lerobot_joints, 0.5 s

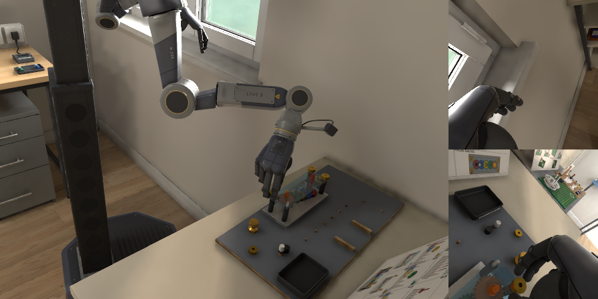R joints 55 22 -26 72 -26 -105 107, 307 -524 90, 0 -1 -100, -80 -60 1, 22, tips 16 28 124, 24 66 125, 6 65 125, -10 40 61, -22 40 55. L joints -92 -39 77 137 34 -93 20, 315 177 253, -16 6 -98, -93 34 17, 96, tips 15 12 123, 21 -106 124, 4 -106 125, -13 -107 122, -28 -104 102. Torso joints 733. Base. Camera -163 -1141 671, 39 76 -53, 91 -41 8
{"right_j1.pos": 55.1, "right_j2.pos": 21.9, "right_j3.pos": -26.3, "right_j4.pos": 72.1, "right_j5.pos": -26.1, "right_j6.pos": -104.8, "right_j7.pos": 107.5, "right_grip.pos": 23, "right_thumb_x.pos": 16.3, "right_thumb_y.pos": 28.2, "right_thumb_z.pos": 124.3, "right_index_x.pos": 23.8, "right_index_y.pos": 65.5, "right_index_z.pos": 125.1, "right_middle_x.pos": 6.0, "right_middle_y.pos": 65.5, "right_middle_z.pos": 124.8, "right_ring_x.pos": -9.7, "right_ring_y.pos": 40.1, "right_ring_z.pos": 60.9, "right_little_x.pos": -21.8, "right_little_y.pos": 39.9, "right_little_z.pos": 55.4, "left_j1.pos": -91.5, "left_j2.pos": -39.0, "left_j3.pos": 77.0, "left_j4.pos": 136.8, "left_j5.pos": 34.1, "left_j6.pos": -92.7, "left_j7.pos": 19.8, "left_grip.pos": 100, "left_thumb_x.pos": 15.0, "left_thumb_y.pos": 12.1, "left_thumb_z.pos": 123.1, "left_index_x.pos": 21.1, "left_index_y.pos": -105.7, "left_index_z.pos": 124.2, "left_middle_x.pos": 4.0, "left_middle_y.pos": -106.2, "left_middle_z.pos": 125.3, "left_ring_x.pos": -12.5, "left_ring_y.pos": -106.9, "left_ring_z.pos": 121.6, "left_little_x.pos": -28.1, "left_little_y.pos": -104.4, "left_little_z.pos": 102.2, "t1.pos": 732.9, "forward.pos": 0.0, "left.pos": 0.0, "turn_left.pos": 0.0}

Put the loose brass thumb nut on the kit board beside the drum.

{"right_j1.pos": 55.6, "right_j2.pos": 21.6, "right_j3.pos": -26.2, "right_j4.pos": 72.5, "right_j5.pos": -25.8, "right_j6.pos": -104.4, "right_j7.pos": 106.5, "right_grip.pos": 15, "right_thumb_x.pos": 15.5, "right_thumb_y.pos": 32.2, "right_thumb_z.pos": 124.4, "right_index_x.pos": 23.6, "right_index_y.pos": 62.1, "right_index_z.pos": 125.1, "right_middle_x.pos": 6.2, "right_middle_y.pos": 62.0, "right_middle_z.pos": 124.7, "right_ring_x.pos": -9.7, "right_ring_y.pos": 39.9, "right_ring_z.pos": 65.9, "right_little_x.pos": -21.2, "right_little_y.pos": 38.9, "right_little_z.pos": 59.7, "left_j1.pos": -91.5, "left_j2.pos": -39.1, "left_j3.pos": 77.0, "left_j4.pos": 136.8, "left_j5.pos": 34.1, "left_j6.pos": -92.7, "left_j7.pos": 19.8, "left_grip.pos": 100, "left_thumb_x.pos": 15.0, "left_thumb_y.pos": 12.1, "left_thumb_z.pos": 123.1, "left_index_x.pos": 21.1, "left_index_y.pos": -105.7, "left_index_z.pos": 124.2, "left_middle_x.pos": 4.0, "left_middle_y.pos": -106.2, "left_middle_z.pos": 125.3, "left_ring_x.pos": -12.5, "left_ring_y.pos": -106.9, "left_ring_z.pos": 121.6, "left_little_x.pos": -28.1, "left_little_y.pos": -104.4, "left_little_z.pos": 102.2, "t1.pos": 732.9, "forward.pos": 0.0, "left.pos": 0.0, "turn_left.pos": 0.0}
